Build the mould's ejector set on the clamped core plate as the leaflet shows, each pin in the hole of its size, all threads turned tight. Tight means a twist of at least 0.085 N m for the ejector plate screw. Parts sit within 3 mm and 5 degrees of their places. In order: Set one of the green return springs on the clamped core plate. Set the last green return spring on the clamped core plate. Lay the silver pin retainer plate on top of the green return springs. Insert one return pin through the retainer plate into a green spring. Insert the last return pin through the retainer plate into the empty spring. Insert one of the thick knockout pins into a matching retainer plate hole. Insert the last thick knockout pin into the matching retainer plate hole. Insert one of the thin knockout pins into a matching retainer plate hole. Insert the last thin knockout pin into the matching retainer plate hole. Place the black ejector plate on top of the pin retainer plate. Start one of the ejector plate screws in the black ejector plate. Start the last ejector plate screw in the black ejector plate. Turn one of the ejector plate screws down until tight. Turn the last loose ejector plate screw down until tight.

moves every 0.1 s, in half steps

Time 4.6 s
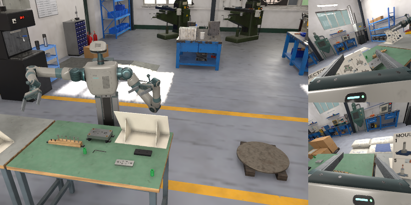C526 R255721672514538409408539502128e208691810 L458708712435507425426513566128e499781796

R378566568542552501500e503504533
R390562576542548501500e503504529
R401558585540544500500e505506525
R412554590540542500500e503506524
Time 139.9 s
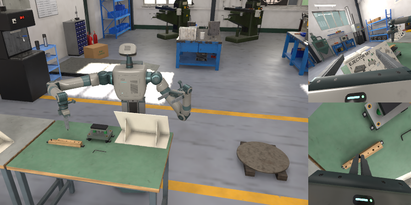C526 R330759661500600500564500423009e285701733 L519708676428507431432513572128e568781755

R621486523500396500500
R621486523500396500500e527502442
R623486522500396500500e534496432
R622486524503396499500
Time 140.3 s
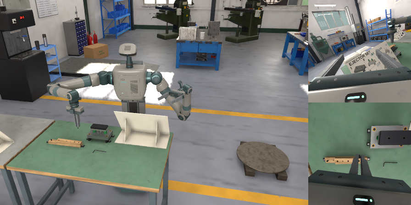C526 R350757664499600499596500471009e289701724 L519708676428507431432513572128e568781755

R621486523503396499500
R621486523501398498500
R621486523501398498500
R621486523500398500500
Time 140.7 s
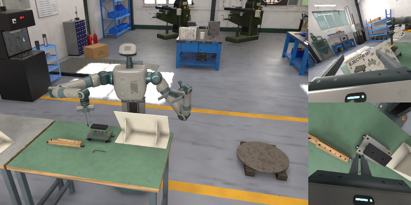C526 R370755668500600500596500529009e297702712 L519708676428507431432513572128e568781755

R619486522500398500500
R611488520500404500500
R600492519501414498500
R581498516501428498500
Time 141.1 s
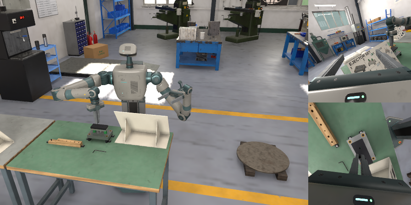C526 R387754671499600500568500573009e308702699 L519708676428507431432513572128e568781755

R564504515501444498500e547502456
R542512510500462500500
R526516506500478500500
R512514504
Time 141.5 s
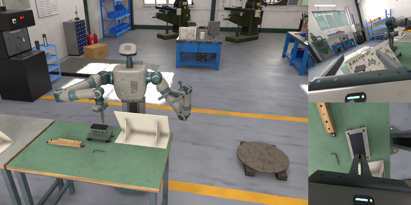C526 R395756672499600500551500586009e314703693 L519708676428507431432513572128e567781756

hold
hold
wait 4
R496500503
hold
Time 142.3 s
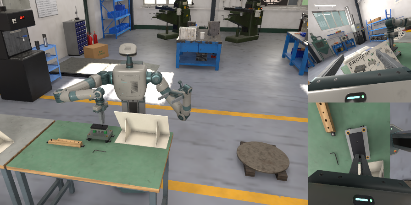C526 R395756672500600500550500587009e314704693 L519708676428507431432513572128e567781756

hold
hold
hold
R499498502498496499500
R501500503498494499500
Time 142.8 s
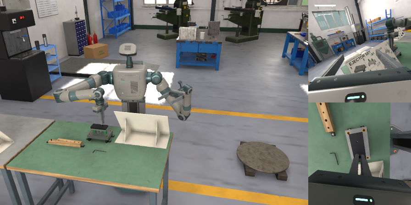C526 R395757672500600500549500587009e314704693 L519708676428507431432513572128e567781756

R501502503498492499500
R502504501500492500500
R500508500
R499514502
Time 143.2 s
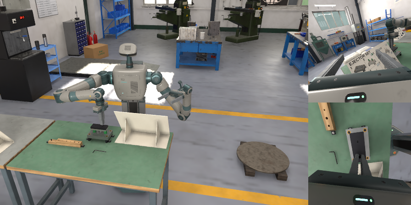C526 R395757672500600500546500589009e314704693 L519708676428507431432513572128e567781756

R499518502
R499518502
R499514502
R499510502
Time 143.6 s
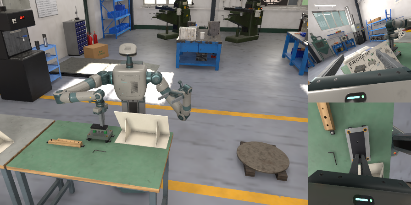C526 R395760672500600500546500589009e314706693 L519708676428507431432513572128e567781756

R499506502
hold
hold
hold
R499500502500546500500
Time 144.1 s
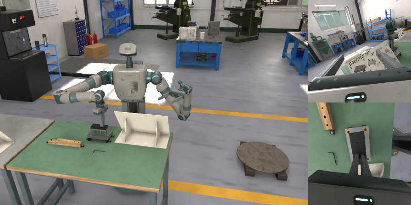C526 R395761672500600500546500589009e314707693 L519708676428507431432513572128e567781756

R499500502500594500500
R499500502501630498500
R499500502501642498500
R499500502500646500500
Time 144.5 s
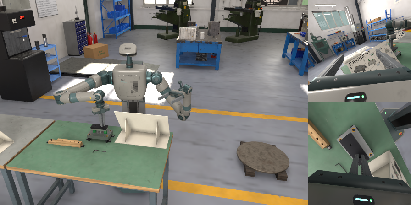C526 R395761672500600500588500548009e314707694 L519708676428507431432513572128e567781756

R499500502500648500500e497498501
R499500502500648500500
R499500502500650500500
R499500502500650500500
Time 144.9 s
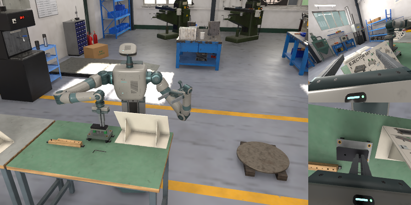C526 R395761672500600500597500478009e314707694 L519708676428507431432513572128e567781756

R499500502500650500500
R499500502500648500500
R499500502500648500500
R499500502500648500500
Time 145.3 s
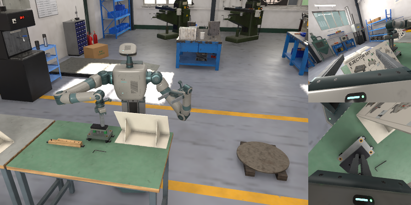C526 R395761672500600500539500408009e314708694 L519708676428507431432513572128e567781756

R499500502500650500500e501498498
R499500502500650500500
R499500502500650500500
R499498502501648498500
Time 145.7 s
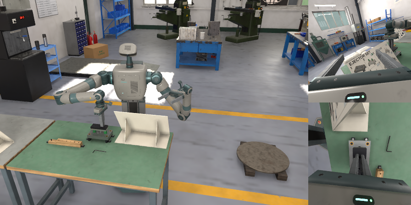C526 R395761672500600500458500409009e314708693 L519708676428507431432513572128e567781756

R499498502501648498500
R499498502498648499500
R498498504500650500500
R499498502500650500500
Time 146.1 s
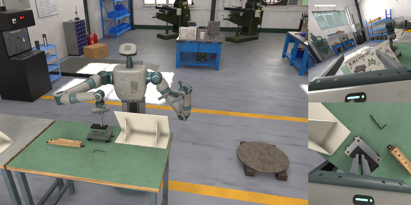C526 R395761672500600500404500470009e314709693 L519708676428507431432513572128e567781756

R499498502501648498500e503500499
R499498502501648498500
R499498502501648498500
R499498502500650500500
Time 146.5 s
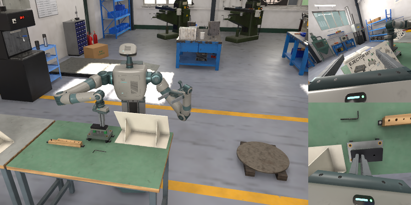C526 R395761672500600500414500551009e314709694 L519708676428507431432513572128e568781755

R499498502500644500500
R499498502500618500500
R499498502498586499500
R499498502498554499500
